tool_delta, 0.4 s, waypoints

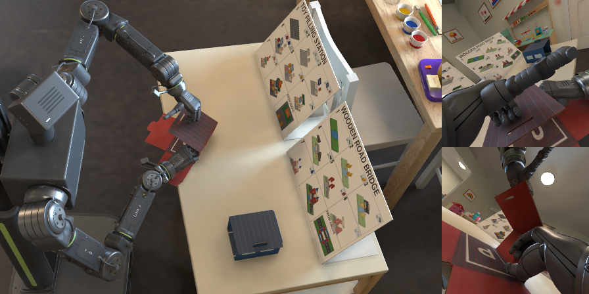R 17 1658 1074, 52 63 57, 54 -76 35, 16, tips 13 25 104, 20 54 105, 5 53 105, -8 34 55, -18 33 50. L -2 1564 1126, -1 97 -24, -90 10 42, 19, tips 103 -2 27, 17 -32 94, 4 -34 92, -9 -32 88, -22 -37 83. Base. Camera 1680, 6 83 55, 100 -7 0

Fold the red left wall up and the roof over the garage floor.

R499498502502501502512t501488502m500500500r500500500l499500501 L497503510500500500499t500501499i500500500m501501499r500500501l505502499 B500500500
